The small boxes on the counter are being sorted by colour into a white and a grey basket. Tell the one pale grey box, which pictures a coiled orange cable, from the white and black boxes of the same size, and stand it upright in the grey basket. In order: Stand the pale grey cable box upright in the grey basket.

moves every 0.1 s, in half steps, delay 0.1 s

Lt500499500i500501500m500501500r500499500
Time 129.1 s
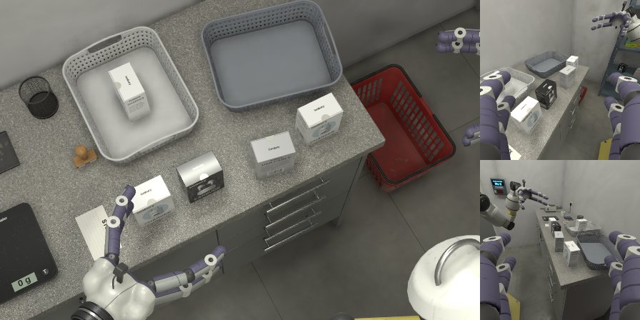C569 R626865437402518487485493599202t529383735i529616735m471616735r471384735e743931369 L463871358553530579582504443202t529617735i529383734m471383734r471617734e419953243

L506502510500502500500t500488500i500512500m500512500r500488500
L515504523499504502500i500512500m500512500r500488500
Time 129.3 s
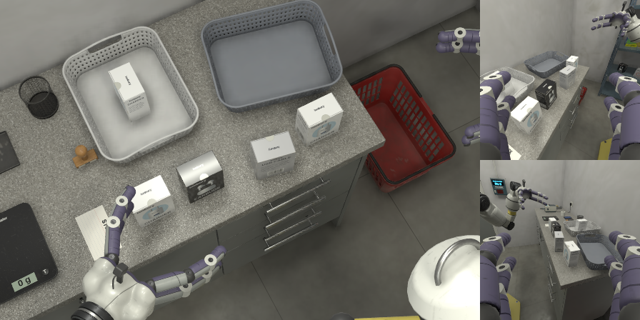C569 R626865437403518487485493599202t529383735i529616735m471616735r471384735e743931369 L464871358554530579582504443202t529616735i529384735m471384735r471616735e419953243

L529510545496510504500t500490500i500511500m500511500r500489500
L542514565495514506500t500494500i500511500m500511500r500489500
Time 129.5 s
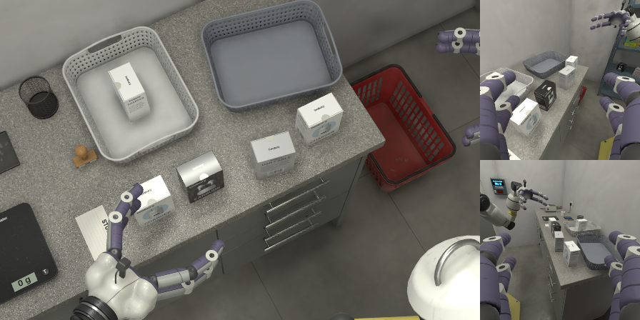C569 R626865437403518487485493599202t529383735i529616735m471616735r471384735e743931369 L466871361555531578581504441185t529605735i529395735m471395735r471605735e418952244

L550516580493520510500t500495500i500511500m500511500r500489500e440432535
L552518584490524511500t500494500i500511500m500511500r500489500e430414542
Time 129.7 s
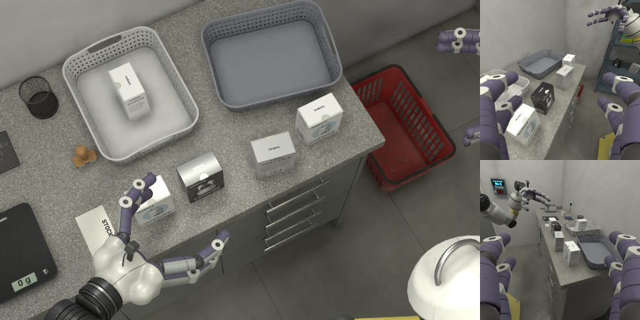C569 R626865437403518487485493599202t529383735i529616735m471616735r471384735e743930369 L471873369559535573577505436174t529601735i529401735m471401735r471599735e413947247

L552518584490526511500t500493500i500511500m500511500r500489500e427400549
L551520581492526512500t500492500i500511500m500511500r500489500
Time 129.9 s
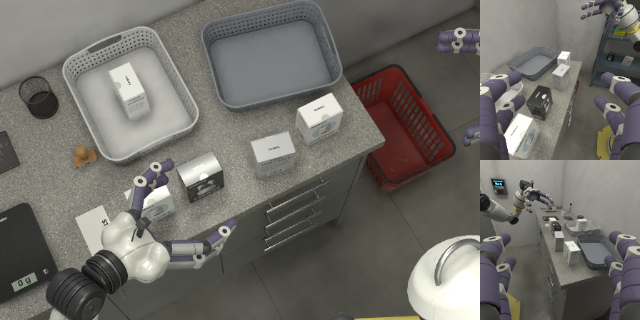C569 R626865437403518487485493599202t529383735i529616735m471616735r471384735e742930369 L476875377565540565569505428164t529598735i529408735m471408735r471592735e406937251

L550518576492524512500t500492500i500511500m500511500r500489500
L546516569493522510500t500492500i500511500m500511500r500489500
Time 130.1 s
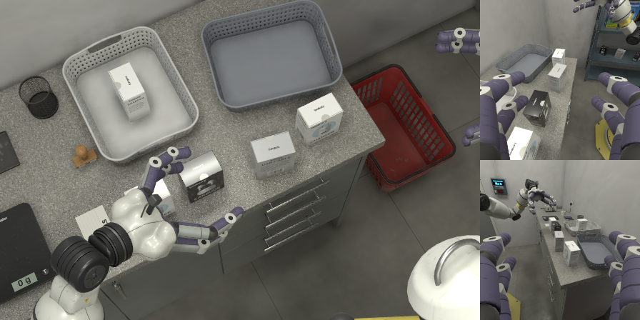C569 R626865437403518486485493599202t529383735i529616735m471616735r471384735e742931369 L482878385569545556561505421151t529592735i529415735m471415735r471585735e398926257

L542516563493520510500t500491500i500512500m500512500r500489500
L534516553496516507500t500491500i500512500m500512500r500488500
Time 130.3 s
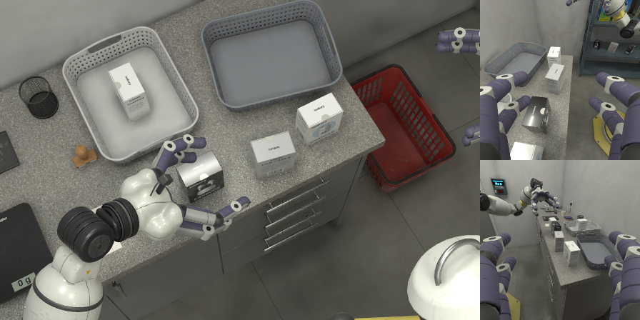C569 R626865437403518486485493599202t529383735i529616735m471616735r471384735e742930369 L487880392572550548554504416139t529587735i529422735m471422735r471578735e392913263

L526512542497512505500t500491500i500512500m500512500r500488500
L523512534498508504500t500491500i500505500m500505500r500490500
